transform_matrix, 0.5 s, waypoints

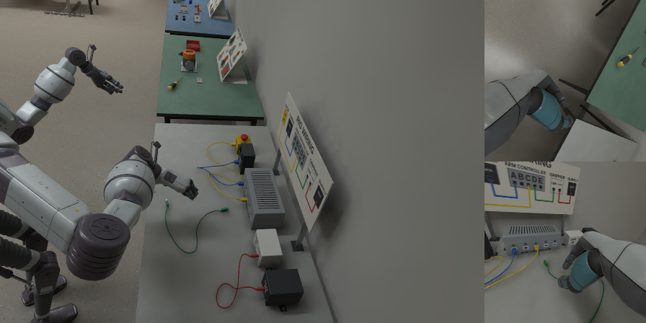R 628 -384 935, 45 2 -89, 39 -91 17, 8, tips 22 38 154, 24 79 155, 9 54 93. L 669 432 968, 68 -64 -37, 0 -50 86, 10, tips 22 -36 153, 23 -80 155, 9 -54 93. Base. Camera 168 -1133 1885, 52 55 -65, 79 -60 14
right matrix: 0.804 0.388 0.450 0.628 0.424 -0.906 0.023 -0.384 0.417 0.172 -0.893 0.935; gripper: 0.008; thumb: 0.022 0.038 0.154; index: 0.024 0.079 0.155; middle: 0.009 0.054 0.093
left matrix: 0.737 -0.002 0.676 0.669 0.583 -0.505 -0.637 0.432 0.342 0.863 -0.371 0.968; gripper: 0.010; thumb: 0.022 -0.036 0.153; index: 0.023 -0.080 0.155; middle: 0.009 -0.054 0.093
base: 0.000 0.000 0.000

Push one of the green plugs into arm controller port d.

right matrix: 0.766 -0.129 0.630 0.691 -0.041 -0.987 -0.153 -0.420 0.642 0.091 -0.762 0.886
left matrix: 0.738 0.000 0.675 0.668 0.583 -0.504 -0.637 0.432 0.340 0.864 -0.372 0.967; gripper: 0.011; thumb: 0.021 -0.036 0.153; middle: 0.009 -0.054 0.092
